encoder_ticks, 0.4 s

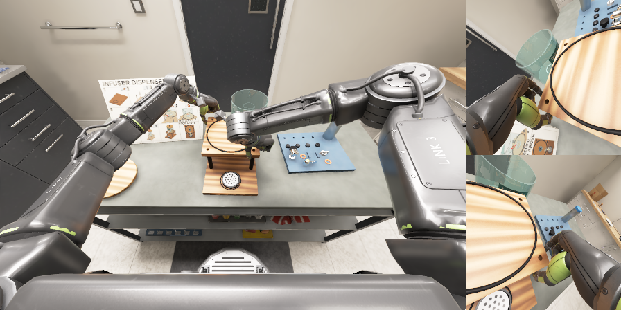R joints 101 15 -114 104 68 -95 136, 479 -85 143, 0 -2 -100, 69 -72 2, 29, tips 14 15 124, 14 74 125, 6 45 63, -10 43 56, -22 41 51. L joints 72 20 -61 54 75 -61 -20, 667 100 146, 2 0 -100, -69 72 -1, 25, tips 13 -21 124, 13 -77 125, 6 -45 62, -10 -43 56, -22 -41 51. Torso joints 459. Base. Head 0 52. Camera 102 1 601, 62 0 -79, 0 -100 0
3197,2221,754,3228,2827,972,3591,29,14,15,124,14,74,125,6,45,63,-10,43,56,-22,41,51,2871,2272,1349,2665,2900,1349,1816,25,13,-21,124,13,-77,125,6,-45,62,-10,-43,56,-22,-41,51,459,0,0,2048,2048,2634

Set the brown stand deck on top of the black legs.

3186,2216,751,3216,2813,980,3597,14,24,33,121,17,57,121,6,45,63,-10,43,56,-21,41,51,2861,2267,1348,2666,2900,1357,1817,11,23,-39,120,16,-60,122,6,-45,62,-10,-43,56,-21,-41,52,459,0,0,2048,2048,2633
